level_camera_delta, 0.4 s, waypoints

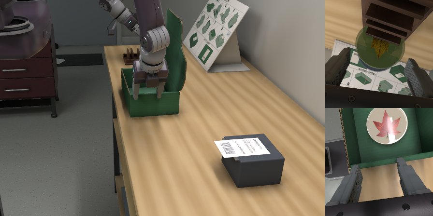R -32 485 1114, -9 89 44, 98 0 21, 61. L -54 475 1676, 72 69 2, -19 17 97, 94. Base. Camera 571, 1 43 90, 100 -3 0

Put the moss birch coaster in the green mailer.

R500501500500500500499 L501539494500500500500 B500500500
